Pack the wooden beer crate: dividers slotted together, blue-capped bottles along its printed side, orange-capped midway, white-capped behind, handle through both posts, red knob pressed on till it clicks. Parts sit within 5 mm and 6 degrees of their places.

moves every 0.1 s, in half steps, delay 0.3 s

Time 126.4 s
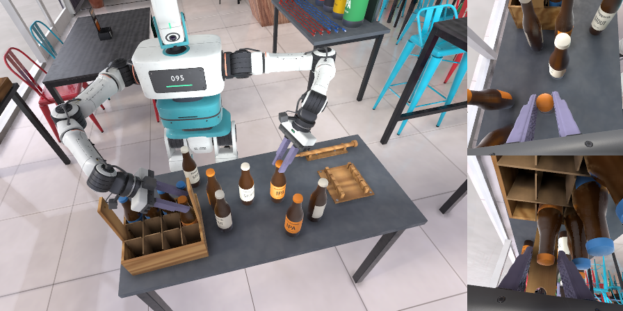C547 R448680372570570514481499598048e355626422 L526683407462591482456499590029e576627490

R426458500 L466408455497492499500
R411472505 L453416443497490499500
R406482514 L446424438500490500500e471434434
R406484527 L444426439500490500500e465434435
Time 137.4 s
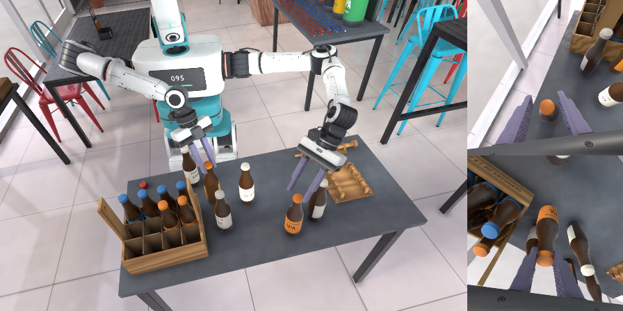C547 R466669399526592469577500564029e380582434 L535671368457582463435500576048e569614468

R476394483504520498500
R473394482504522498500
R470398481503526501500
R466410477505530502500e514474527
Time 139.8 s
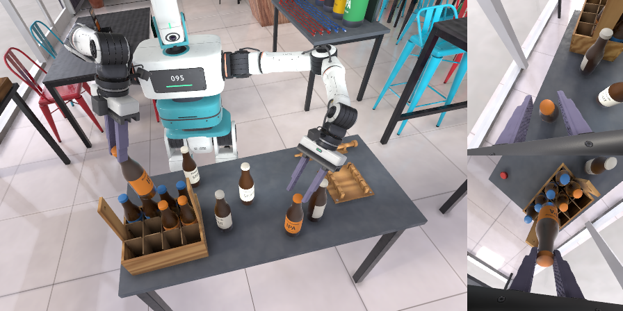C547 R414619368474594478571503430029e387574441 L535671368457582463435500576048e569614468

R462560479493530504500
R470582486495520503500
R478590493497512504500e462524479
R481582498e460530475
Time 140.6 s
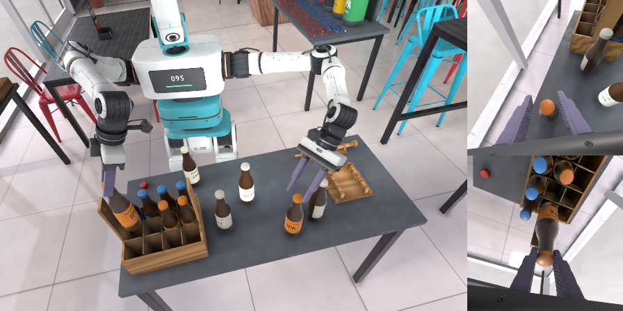C547 R399645360462590481544500410029e380583433 L535672368457582463435500576048e569615468

Re491508496
hold
hold
hold
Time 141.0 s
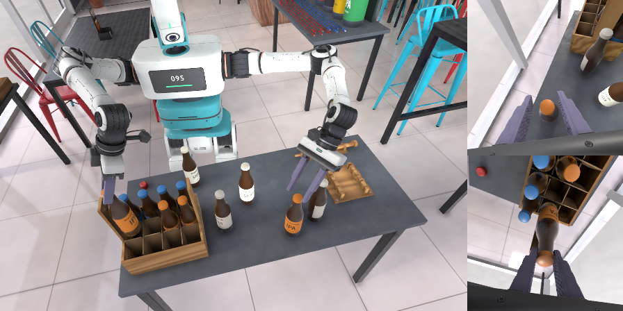C547 R397651360462591481544500410029e376586431 L535671368457582463435500576048e569615468

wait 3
R498508501 L500514500
R497524499 L500530500500498500500
R497540499 L501538502
R500550500e484528486 L503536501
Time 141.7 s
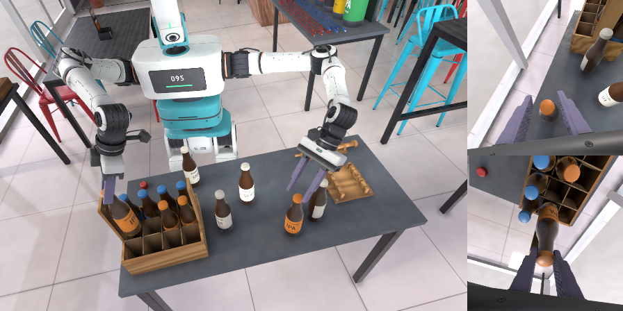C547 R397651360462591482544500410029e375586431 L535671368457582463435500576048e569615468

R501566502 L501532502
R501578502502500499500 L500526500
R501574502 L500516500
R501560502
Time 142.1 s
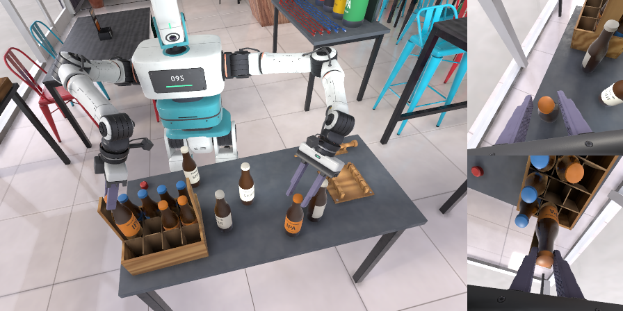C547 R396660360462590481544500410029e373590429 L535679368457582463434500575048e570617468

R502544504
R501530502
R501514502
hold
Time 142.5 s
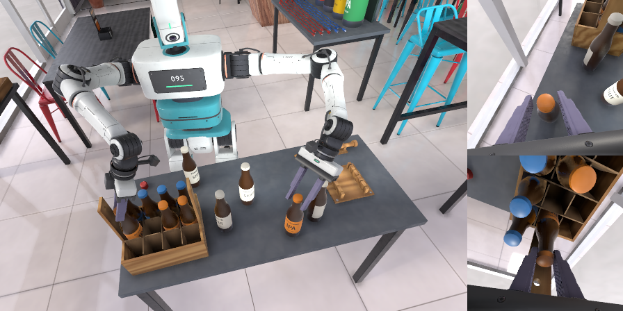C547 R396676360462591481544500410029e372597426 L535683368457582462434500575048e570618468

hold
R500500500500500500519 L500500500500500500460
L500500500500500500460
L500500500500500500460
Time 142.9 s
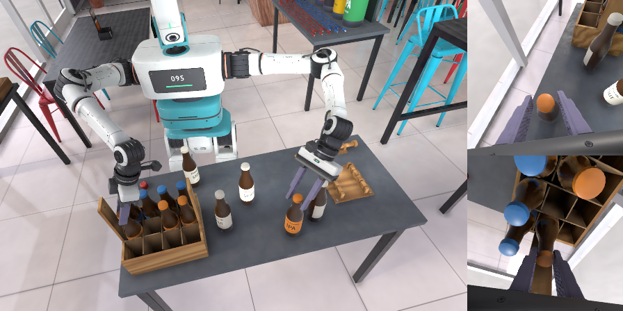C547 R396681360462591482544500410029e372599425 L535682368457582462434500575048e570618468

hold
L500500500500500500460
hold
R501488502 L500484500
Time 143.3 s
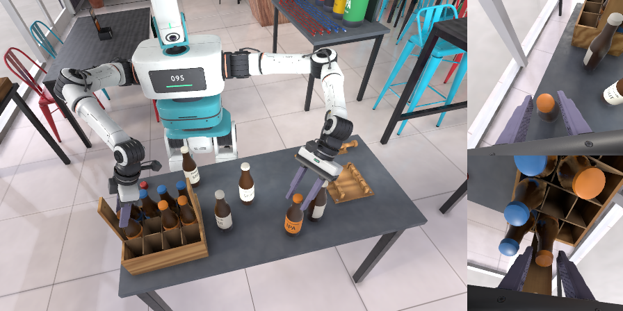C547 R396681360462591482544500410048e372599425 L535682368457582462434500575040e570618468

R500466500 L500458500
R498442505 L486436482
R497424515 L465432457
R492420533 L448444437
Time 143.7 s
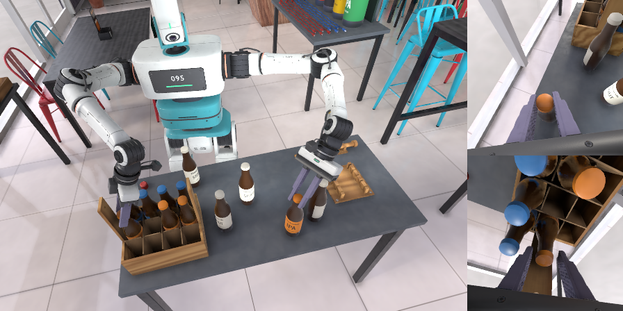C547 R396680360462591482544500410048e372598425 L535682368457582463434500575029e570618468

R487428558 L439454428
R478440576 L434462428
R468450583e443448551 L431462430e440474432
R451472581 L428464433e438478435
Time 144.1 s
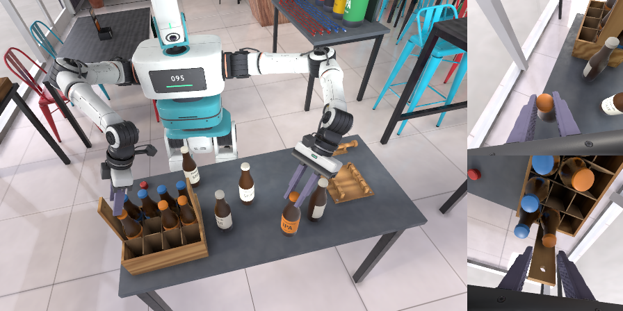C547 R396665363462591481544500410048e369590429 L529670360457582463434499575029e565612460

R433500570 L425462437e434480441
R418520546 L422462443e431484443
R406526519 L417462448e429488449
R411522498e427536515 L416460453e425488455
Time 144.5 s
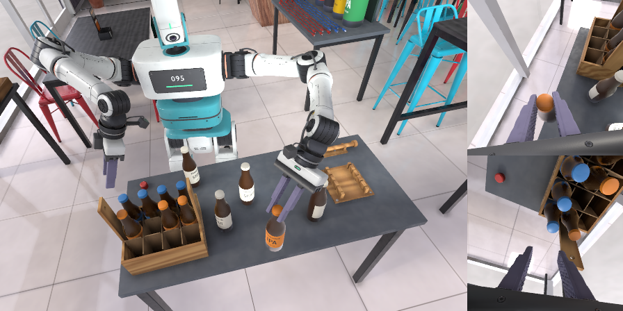C547 R389654380462591481545499411048e356580440 L514662345457582463434499576029e552608444

R428516487e443540507 L415458460e424488460
R444512482 L410456469e425488467
R457506482 L408456477e424486474
R466506486 L408456486e430484482
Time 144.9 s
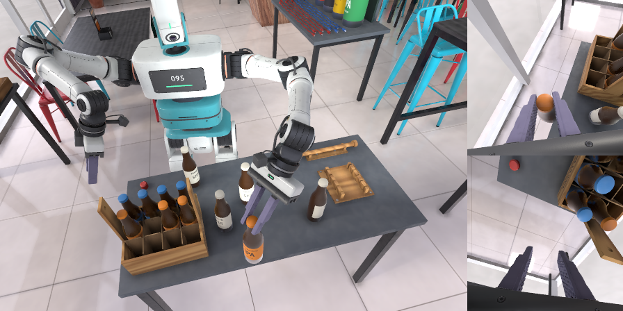C547 R370658386463591481544500410048e339583446 L495655333457583463434500575029e535605432

R473504487e485516501 L407456498e437480487
R479502490e486518498 L407456507
R482502491e486518498 L407456516
R488502495e490512498 L409456524
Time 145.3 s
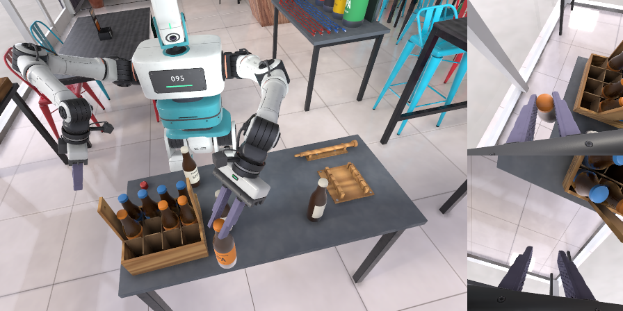C547 R360661382462591482544500410048e334587448 L475646328457582463434500575029e518602426

L411458532
L413460540
L415460545
L418462551500502500500
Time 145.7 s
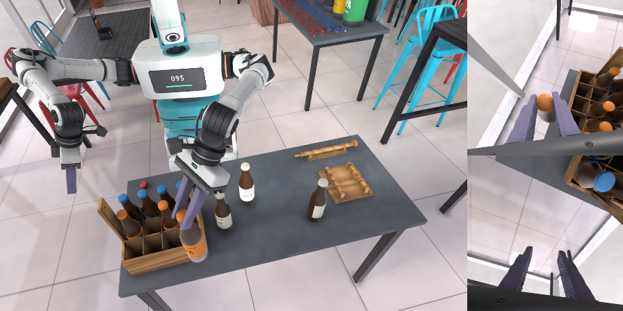C547 R356661380462591482544500410048e331591447 L454637331457582463434500575029e507597426

L419464557
L422468562
L424472566
L431492567
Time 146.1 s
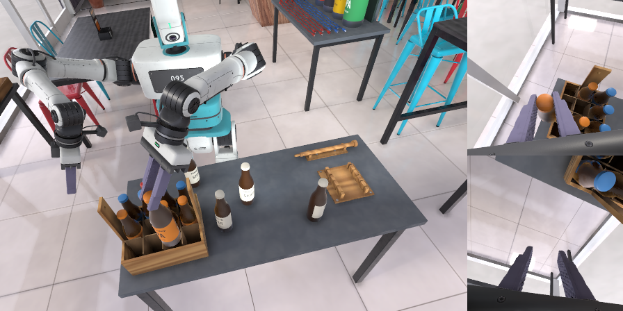C547 R356661380462591482544500410048e331591447 L435630341457582463434500575029e502589429

L436520564e489470523
L452552551
L473576534
L490584516
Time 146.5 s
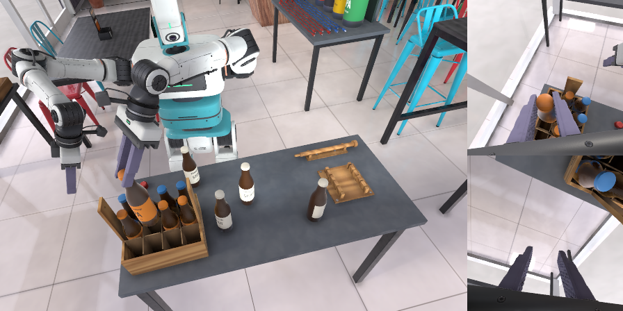C547 R356661380462591482544500410048e331591447 L418625355457582463435500576029e498582434

L500574504
L503556501
L501540502
L502524504
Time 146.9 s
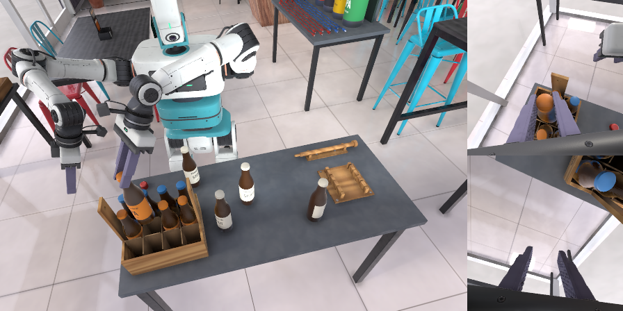C547 R356661380462591482544500410048e331591447 L411641363457582462435500576029e498581435

L501508502
hold
hold
hold
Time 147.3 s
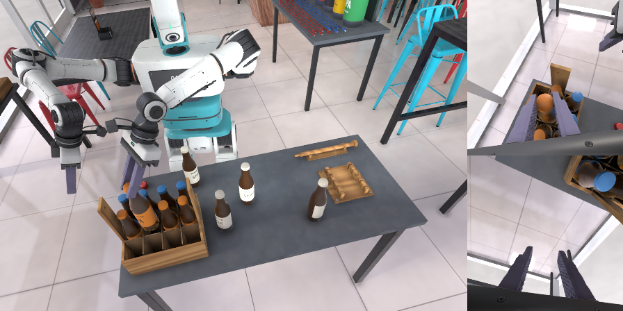C547 R356661380462591482544500410048e331591447 L411651363457582463435500576029e499583433

hold
hold
L501494502
hold
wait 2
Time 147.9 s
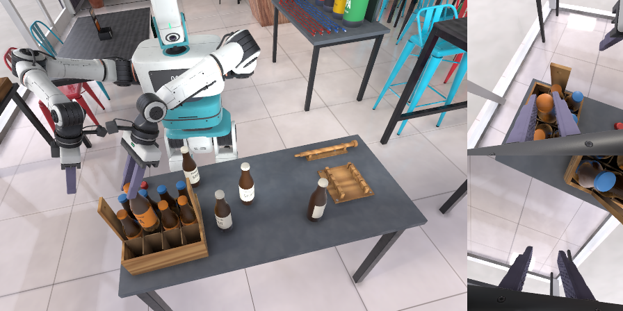C547 R356661380462591482544500410048e331591447 L411651363457582463435500576029e499583433

L500510500
L500526500
L500542500
L502550499
L503568501
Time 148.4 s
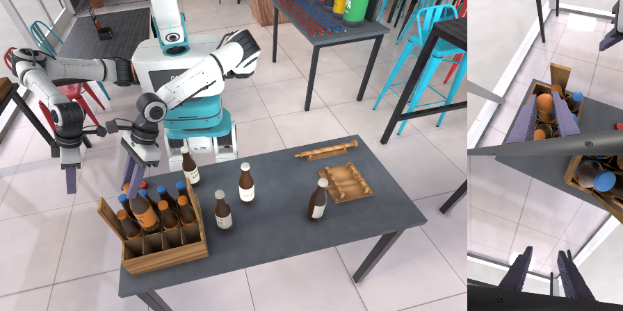C547 R356661380462591482544500410048e331591447 L411652363457582463435500576029e499584433

L502578504
L502574504
L501558502
L501544502
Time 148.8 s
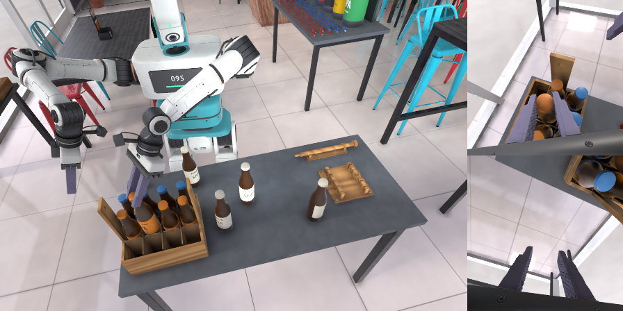C547 R356661380462591482544500410048e331591447 L411664362457582463435500576029e498587431

L502532504
L501514502
L501500502
hold
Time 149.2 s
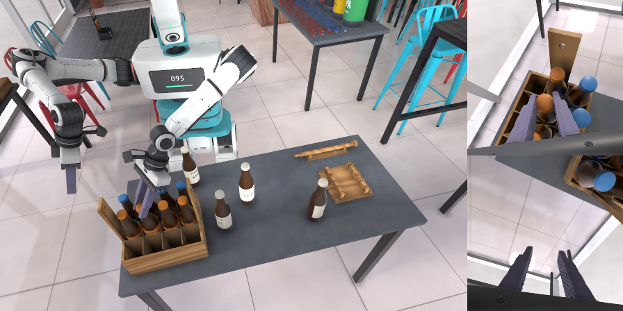C547 R356661380462591482544500410048e331591447 L411678362457582463435500576029e496592428

hold
L500502500500500500519
hold
hold
hold
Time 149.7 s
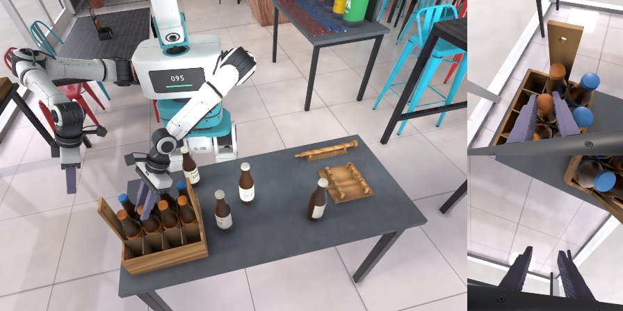C547 R356661380462591482544500410048e331591447 L411680363457582463435500576029e495593428

hold
hold
R513498507499494498500 L501486502e496488506
R536496518500486496500 L501458502
R562492529500476496500 L515434508500502500500
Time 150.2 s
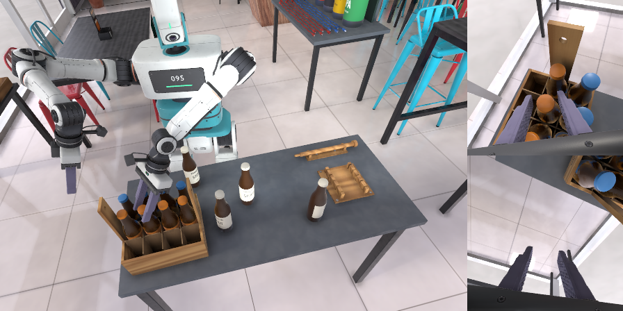C547 R356661380462591482544500410048e331591447 L411681363457582463435500576048e495593428

R583490536499468494500 L542428521500508500500
R598490538497464495500 L566432534499512503500
R601490536497462495500e517482498 L577440542500514504500
R603490531497460495500e524480494 L581446544500516504500
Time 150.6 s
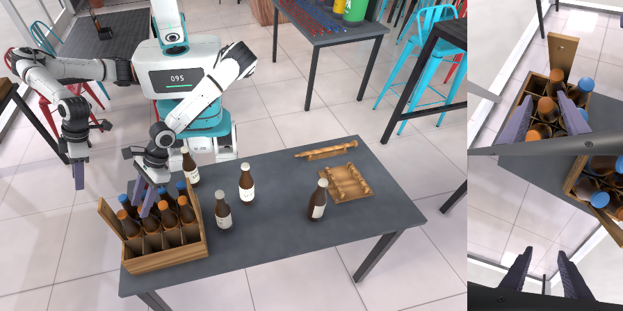C547 R364661383466592478553499415048e331590448 L412673363457582463435500576048e498589430

R605488525496460493500e529482490 L583450543500516504500
R607488520495460494500e535486485 L585456544500516504500
R607488513494458496500e540486482 L589464547500518504500
R609490507492458497500 L590480549500518504500
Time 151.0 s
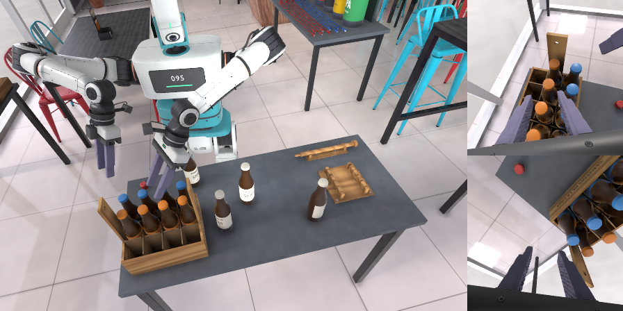C547 R385658391478592467575495434048e334586448 L428659372451581467443500582048e520583437

R610488500490458498500 L592500549500518504500
R607486495488458499500 L592518549500518504500
R609486489487460500500 L592530549500518504500
R608488483485460501500e558494482 L590536549498516505500e573564564
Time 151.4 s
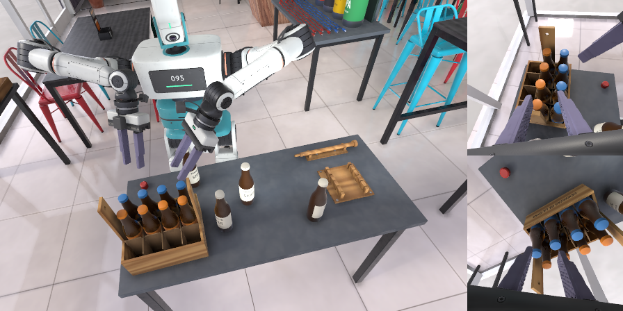C547 R409656394492590458592490461048e344583444 L447651382444578472454499589048e543588447

R607486477485460501500e558496482 L590538549498516505500e564564568
R604486472485462501500e557502480 L590536549498516505500e555566568
R604488465482462500500e557508480 L589536547498516505500
R601496460480464501500 L583538543499516503500
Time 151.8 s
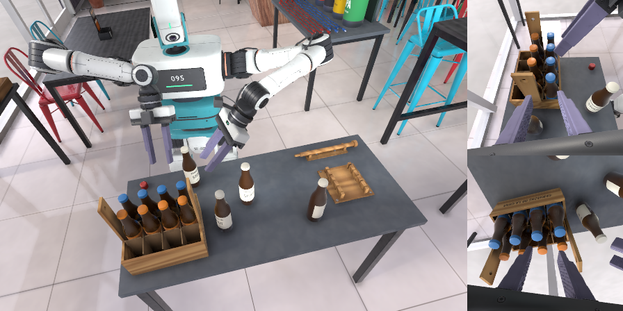C547 R433653392506586449599489492048e356581438 L467656392438575478465499594048e562602461

R597510457479466504500 L571536538499514503500
R587532456481470503500 L549534526499510503500
R574554460483474502500 L525534514
R554564466487480502500 L508528503
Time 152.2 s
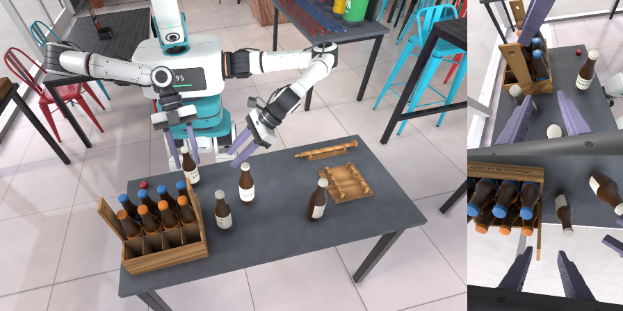C547 R456651385520579442597492522048e370583434 L486663402432572484477500597048e572616476

R536564475489488501500
R521554485493494499500e523526488
R508544494497496499500e512518494
R500528496
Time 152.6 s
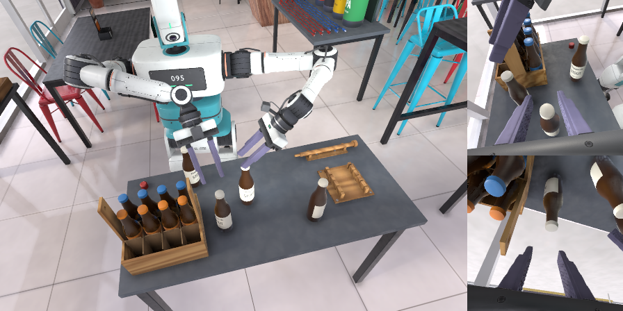C547 R473661376529573438591498541048e382591428 L493670406431571486481500598048e574622482

L500500500
hold
hold
R500500500
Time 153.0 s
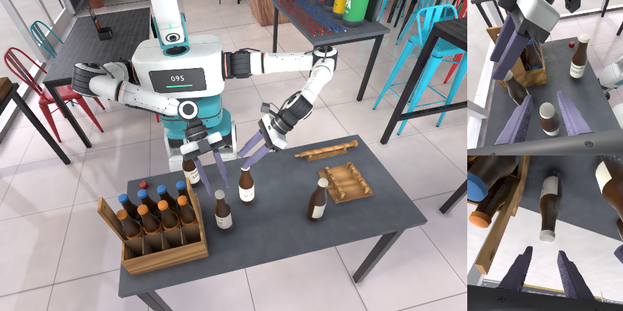C547 R476670374531571437590500544048e385596426 L493671406431571487481500598048e574622482

hold
R500502500 L500502500
hold
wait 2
R500516500
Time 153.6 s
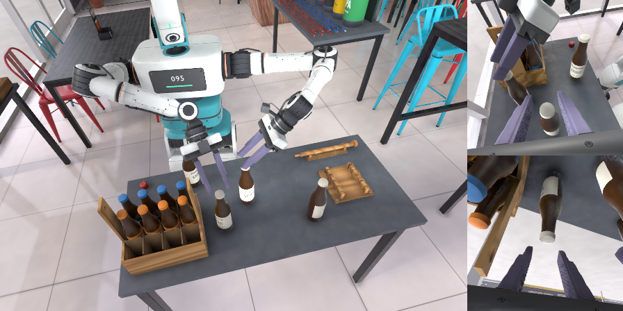C547 R476671374531571437590500544048e385596426 L493671406431571487481500598048e574622482

R500532500
R502538499498500501500
R502536499
R500532500
R498526501
